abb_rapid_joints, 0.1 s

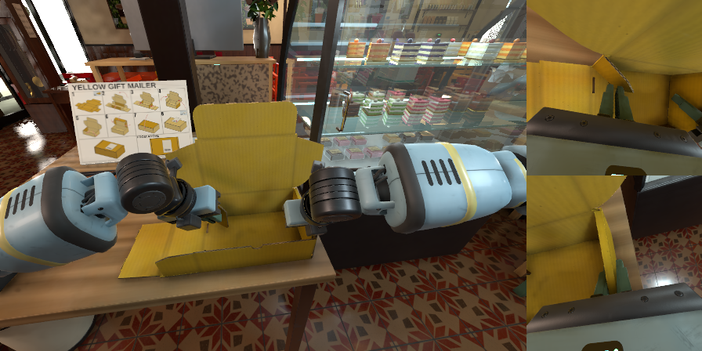R joints 139 35 -109 113 62 -69 84, 586 -130 32, 54 2 -84, 5 -100 0, 9. L joints 111 35 -71 106 64 -74 66, 598 78 49, 44 -34 -83, -14 -94 31, 5. Torso joints 266. Base. Camera 243 -7 405, 82 -7 -56, -9 -100 0
T_ROB_R: MoveAbsJ [139.1,34.6,-109.1,113.0,62.0,-68.7,83.7], vmax, fine, tool0;
T_ROB_R: g_MoveTo 8.6;
T_ROB_L: MoveAbsJ [111.0,34.6,-71.5,106.1,64.0,-73.8,65.6], vmax, fine, tool0;
T_ROB_L: g_MoveTo 5.4;
Set_torso [266.3];
Set_base [0.0,0.0,0.0];

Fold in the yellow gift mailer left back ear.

T_ROB_R: MoveAbsJ [138.3,34.6,-109.9,113.8,59.0,-68.3,85.4], vmax, fine, tool0;
T_ROB_R: g_MoveTo 0.0;
T_ROB_L: MoveAbsJ [110.9,42.5,-67.1,108.7,75.5,-74.7,60.4], vmax, fine, tool0;
T_ROB_L: g_MoveTo 7.7;
Set_base [0.1,0.1,0.0];
